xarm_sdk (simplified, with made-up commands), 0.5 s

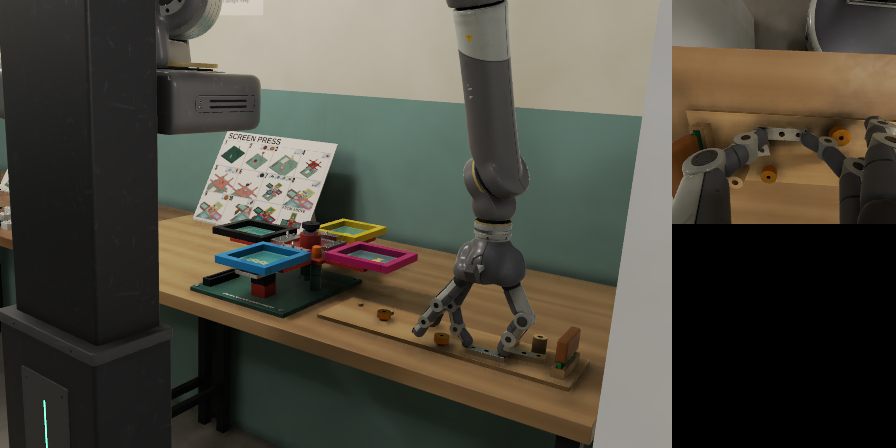R 410 -372 839, 1 -4 -100, -3 100 -4, 44, tips 0 -34 176, 30 109 169, 0 33 177, -30 110 167. Base. Camera -595 -775 1267, 79 57 -22, 59 -80 5
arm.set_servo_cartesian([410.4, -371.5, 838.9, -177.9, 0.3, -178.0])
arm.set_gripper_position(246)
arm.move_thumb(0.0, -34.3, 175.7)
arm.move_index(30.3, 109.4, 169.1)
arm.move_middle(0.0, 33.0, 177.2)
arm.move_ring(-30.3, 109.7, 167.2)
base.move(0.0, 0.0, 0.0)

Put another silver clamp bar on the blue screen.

arm.set_servo_cartesian([409.7, -372.0, 849.2, -177.8, 0.3, -178.0])
arm.set_gripper_position(162)
arm.move_thumb(0.0, -23.4, 172.7)
arm.move_index(30.3, 106.8, 171.3)
arm.move_middle(0.0, 19.6, 173.8)
arm.move_ring(-30.3, 98.2, 173.9)
